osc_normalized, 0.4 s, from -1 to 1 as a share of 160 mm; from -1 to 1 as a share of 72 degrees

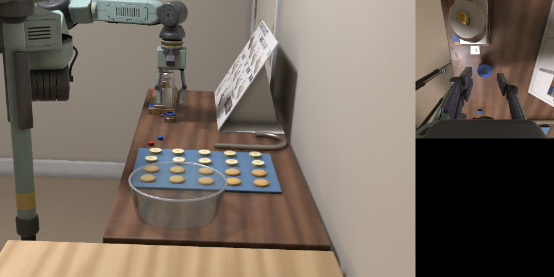R 616 17 73, 0 0 -100, 80 -60 0, 51. Base. Camera -377 -1419 558, 59 74 -33, 79 -61 5

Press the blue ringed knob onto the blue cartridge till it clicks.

[0.000, 0.000, -0.136, 0.000, 0.000, 0.000, 0.15, 0.000, 0.000, 0.000]
